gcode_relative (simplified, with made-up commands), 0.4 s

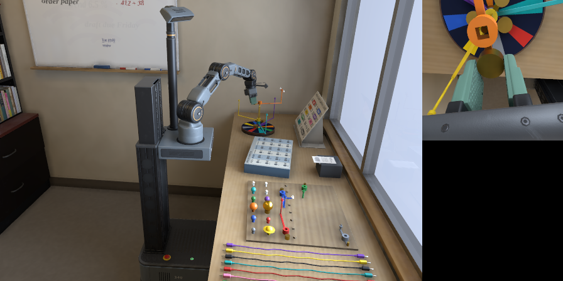R 431 493 214, 20 3 -98, 17 -99 0, 28. Base. Camera 288 -1741 896, -6 91 -40, 100 7 1

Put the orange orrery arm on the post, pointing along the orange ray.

G91 G1 X0.0 Y0.6 Z-13.1 A0.0 B0.0 C0.0 S0.4
